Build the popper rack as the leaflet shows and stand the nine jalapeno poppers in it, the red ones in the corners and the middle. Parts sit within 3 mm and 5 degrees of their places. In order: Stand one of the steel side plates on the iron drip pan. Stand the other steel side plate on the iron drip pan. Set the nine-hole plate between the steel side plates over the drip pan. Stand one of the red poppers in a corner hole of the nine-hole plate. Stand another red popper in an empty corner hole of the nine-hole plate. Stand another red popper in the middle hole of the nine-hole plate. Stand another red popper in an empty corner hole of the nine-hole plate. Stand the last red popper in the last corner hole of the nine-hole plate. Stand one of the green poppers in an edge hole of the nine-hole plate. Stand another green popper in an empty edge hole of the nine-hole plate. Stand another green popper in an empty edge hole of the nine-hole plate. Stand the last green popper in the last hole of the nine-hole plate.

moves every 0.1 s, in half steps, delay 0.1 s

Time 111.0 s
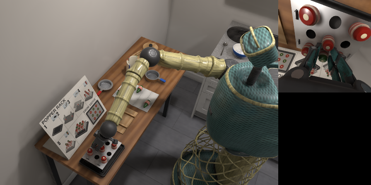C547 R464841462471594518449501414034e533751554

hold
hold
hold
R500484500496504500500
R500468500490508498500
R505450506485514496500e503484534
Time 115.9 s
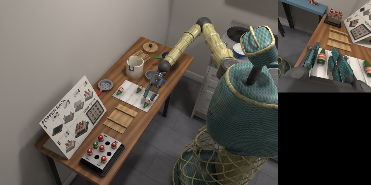C547 R541845561457551425413500550038e642783691

R499524498
R500530500
R500530500
R500522500
R501514497
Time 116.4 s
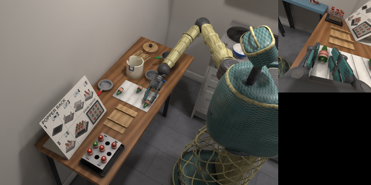C547 R541852561458550424413500549038e640784691

hold
hold
R500498500500500500492
hold
hold
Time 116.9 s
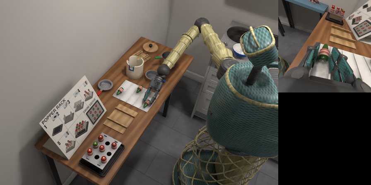C547 R541853561458550424413500549035e639784691

hold
hold
hold
R499486498503496501500
R498470496508492503500e504500500
R497450493518486505500e497496499
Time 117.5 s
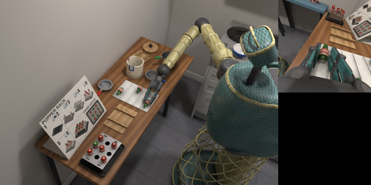C547 R541852561458550424412500548032e639784691

R492436488523482507500
R482434477526478508500
R475440466528476507500
R468452456528478507500
R463464447526478508500
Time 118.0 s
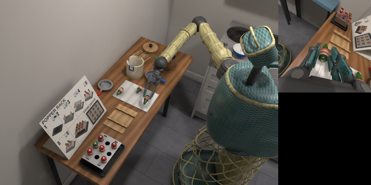C547 R538837557468564430406486530032e630780689

R458474436526476508500
R450482429526476508500
R448486425527476509500e373462435
R450488424529478508500e375464425
R450488424529478508500
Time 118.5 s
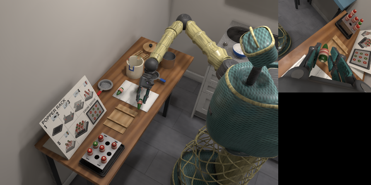C547 R525830539478578442403475503032e598770676

R450488424527478509500
R452488423526478508500
R451486426526478508500e408456402
R451488426527476509500e415462397
R452488423527476509500e421464396
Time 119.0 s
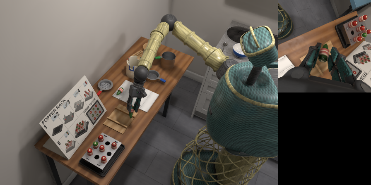C547 R511827519483590460408471474032e567757651

R452488423527478509500e427464391
R453492425529478508500e435460385
R453492425529478508500e444462383
R452490423527478509500e450468382
R455492424527476509500e457474383
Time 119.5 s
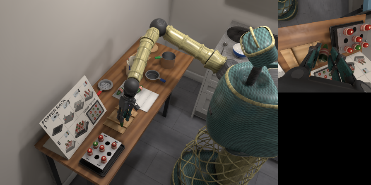C547 R496824496482597483420476445032e545746613

R454492427527476509500e463478382
R454492427527478509500e471476381
R454494427527478509500e478478380
R459500433527476509500e482486384
R467512445524478508500e486498402
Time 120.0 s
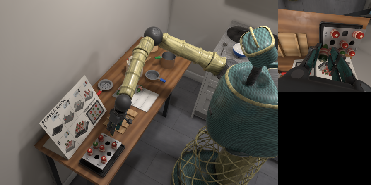C547 R484823478478597502435486425032e538741586

R478526464521482507500e491504427
R490536483517484507500e494506452
R497532495512490506500e497506475
R502520499506494504500
R501510502
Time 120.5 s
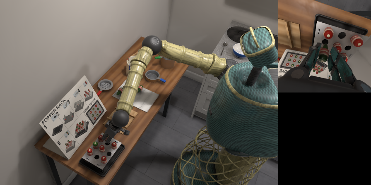C547 R479829468471594516448498414032e536742568

R501504502
hold
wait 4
R501498502
hold
hold
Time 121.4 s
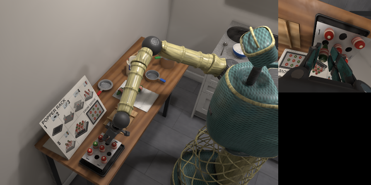C547 R479831469470594516450499414032e536742568

hold
R504514498504500498500
R505528497506500499500
R506534495e494518487
R506534495
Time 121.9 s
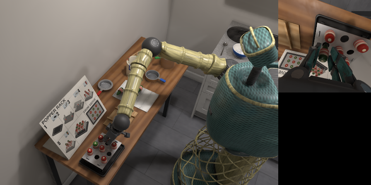C547 R480835469470594519449501414032e535743566

R505530497
R504520498500500500506
R504510498
hold
hold
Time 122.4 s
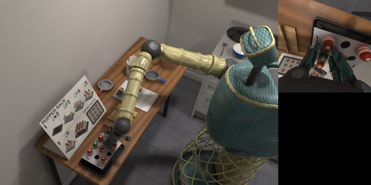C547 R481840468471594519450501414038e534746564

hold
hold
R500482500495504498500
R499462503490508498500e503490521
R503444512484516494500e506488544
R509440524477522493500e509484565
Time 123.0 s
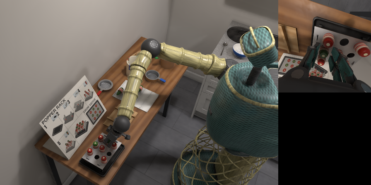C547 R481836468472595516447499415038e535745567

R518456551474526492500e513490596
R528478573474526492500e517504618
R534496588471526492500e523512631
R537506595471526492500e532520640
R539510599473526491500e539526641
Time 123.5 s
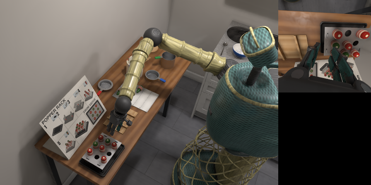C547 R487827483480598498428484432038e539744594

R539510599473526491500e548532641
R537510600473526491500e557534637
R538510602473526491500e567536634
R537508600472526493500e576538630
R539510599472526493500e585540626
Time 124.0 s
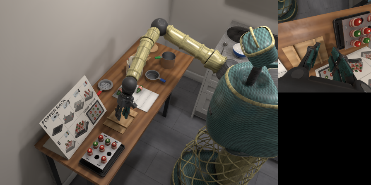C547 R497829511484596478413475458038e554752632

R540510601473526491500e593544619
R538508602473526491500e600548611
R538510602473526491500e612544608
R538512602474526492500e618544598
R537510600474526492500e622546588
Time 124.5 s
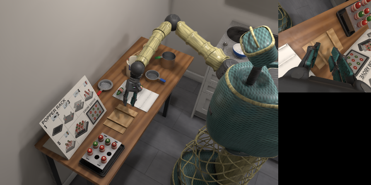C547 R508832539482589457404474488038e581764664

R538508602474526492500e629542578
R538510602474526492500e633542569
R540512601472524493500
R540512601472524493500
R539512599474526492500
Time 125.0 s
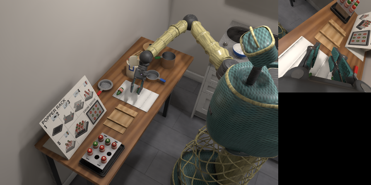C547 R519835567474577442404481519038e618776685

R536512598474526492500
R536516594474524492500
R527528569479520493500
R513538540482518495500
R503536516488512497500
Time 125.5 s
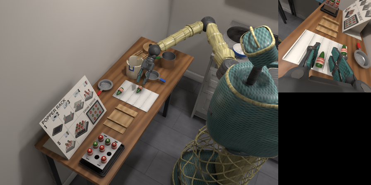C547 R529840592464563432410495543038e651783692

R502526504494506496500
R499512498
R499504498500502500500
hold
hold
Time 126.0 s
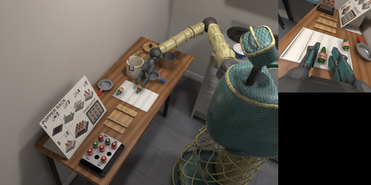C547 R529846595460559430413500550038e654783692

hold
hold
R500498496
hold
hold
hold
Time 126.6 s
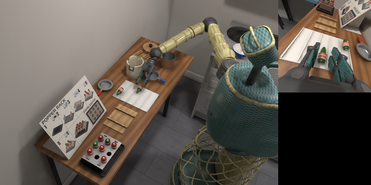C547 R529845594460560430413500550038e654783692

R499508498
R499520498498500501500
R499528498
R500528500
R502522499
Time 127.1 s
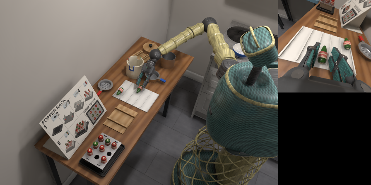C547 R529849594460559430413500550038e652784692

R502516499
hold
R499502498
R499500498500498500492
hold
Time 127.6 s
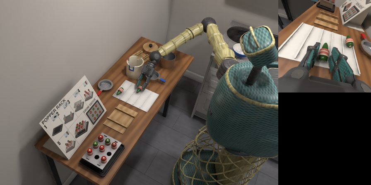C547 R529853594460559430413500550038e651784692

hold
hold
hold
hold
R501482497503498501500
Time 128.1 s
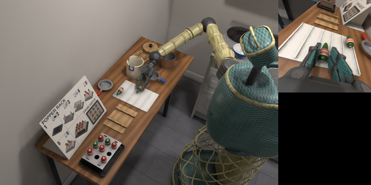C547 R529853594461559429413500549032e651784692

R500462496508494503500
R496436491515488504500
R490416480520482506500
R482414462525478506500
R474424441526476508500
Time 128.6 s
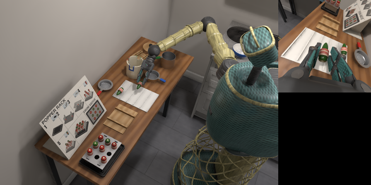C547 R528838591466566433408491539032e650782692

R465444423526476508500e397474485
R459460411526476508500e379470474
R458476405523478507500e372466464
R458484403521480507500e371462453
R457490401520480506500e373464448
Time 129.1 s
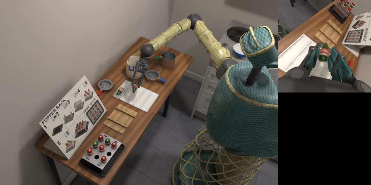C547 R517826569475579444403479514032e621774686

R458490403520480506500e374464436
R458492400523480507500e378462430
R458490400521482507500e386460424
R459490402521482507500e390460415
R458490405521482507500e396462408
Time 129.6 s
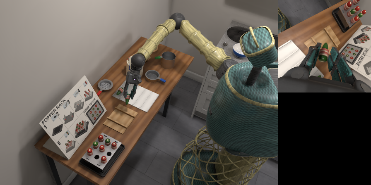C547 R505824542480588457404473490032e586764668

R458490403521480507500e401460401
R459492402521480507500e409458395
R461492401521482507500e417462391
R461492401521482507500e423466386
R459490402521480507500e430468383
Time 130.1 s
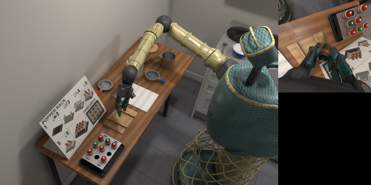C547 R493822515481594473410472467032e560753641

R459490402521480507500e437470379
R459492402521480507500e444476380
R459492402521480507500e451480375
R461492401521482507500e459482373
R461494401521482507500e466484370
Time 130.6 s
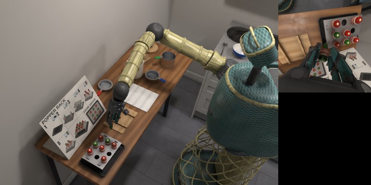C547 R482820488479597489420477444032e543746607

R461494401521480507500e474484368
R459492402521480507500e480490367
R460494404521480507500e487496367
R461498406521480507500e493502366
R465512413522478509500e497510370
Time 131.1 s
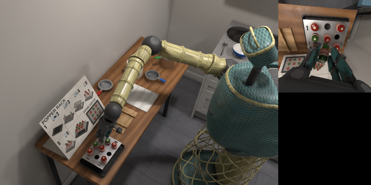C547 R470818461475597505434486427032e535743569

R470530424524478508500e503520381
R480548450521480507500e502526412
R491556476517484507500e500526449
R497544495510490506500
R500528500504494505500
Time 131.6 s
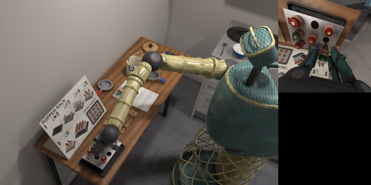C547 R465829446467593519448499415032e535748541

R500512500
hold
hold
hold
hold
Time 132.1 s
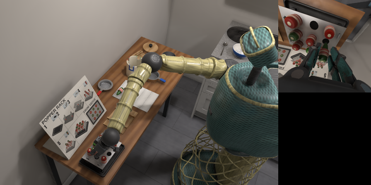C547 R465831446465592519450499414032e535749540

hold
R501500502
R502500504
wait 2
R500500500502500499500
R502502499
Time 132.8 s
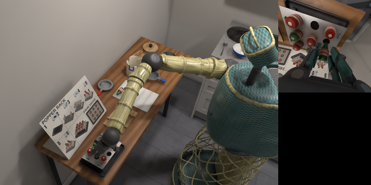C547 R465831447465592519450499414032e535749541

R505512496
R506522495502500499500
R508532494e497522493
R508534494
R507530497
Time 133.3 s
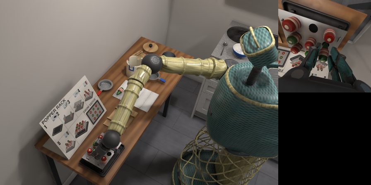C547 R466836446466592520450500414032e535752539

R504518500500500500506
R502508499
hold
R500500500
hold
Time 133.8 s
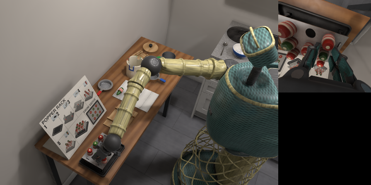C547 R467841445466592520450501414038e535754538

hold
R500484500497504499500
R500466500492508497500
R501444511485516496500e498482537
R505438529480522494500
R509454556477526493500
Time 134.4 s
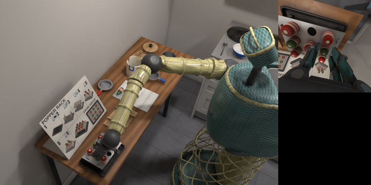C547 R467834446469594517444496417038e535751542

R516478579477526493500e495488614
R518496593476526492500e496500631
R518506602476526492500e503504634
R519508604477526493500e510508635
R521508603477524493500e516514634
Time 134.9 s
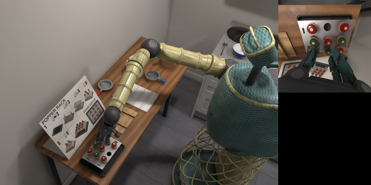C547 R471828467477597502425483436038e534748573

R521508603478524491500e523516631
R519508604478526491500e530518627
R519510604477526493500e537522627
R519508604477526493500e544528628
R519508604478524491500e550530622
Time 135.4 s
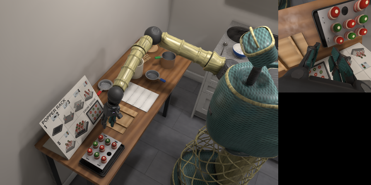C547 R477830496481597486411476461038e542752609

R519510604478524491500e555530613
R518508602479524493500e563530612
R519508604477524493500e570530608
R518508602477524493500e573530600
R518508602479524493500e577532596
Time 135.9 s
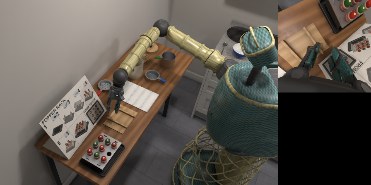C547 R482832525481593469403477488038e558760641

R520508601479524493500e581536590
R520508601480524494500e588532586
R520510601480524494500e588532577
R518510602479524493500e589530570
R518510602479524493500e595532568
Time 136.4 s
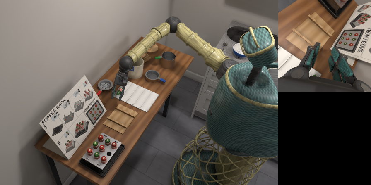C547 R488835553477586455403483516038e582769666

R520510601480524494500
R519510600478524495500
R518512593480522494500
R513526569482520495500
R507538541485518496500
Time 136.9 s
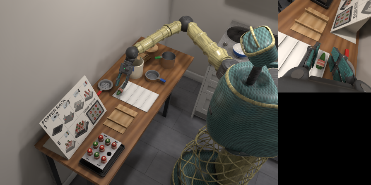C547 R493838581470577444409494540038e607776681

R502536517489512496500e517520507
R499524503495506498500e506516504
R500512500
R500502500500502500500
hold
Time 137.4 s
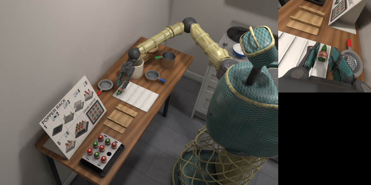C547 R494846587466573440413500549038e613781684

R501498497
R501500497
R499508498498498501500
R499518498
R499528498
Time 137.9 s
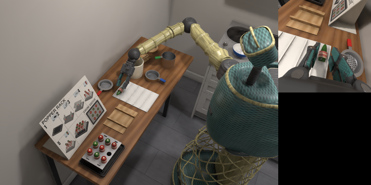C547 R494847587466572439413500549038e613781684

R501530497
R502524499
R502516499
hold
R501502497
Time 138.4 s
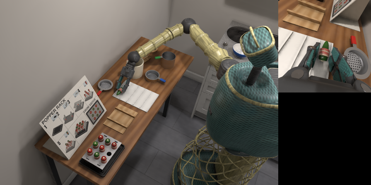C547 R494853587466572439413500549038e612782683

R501498497500500500492
hold
hold
hold
hold
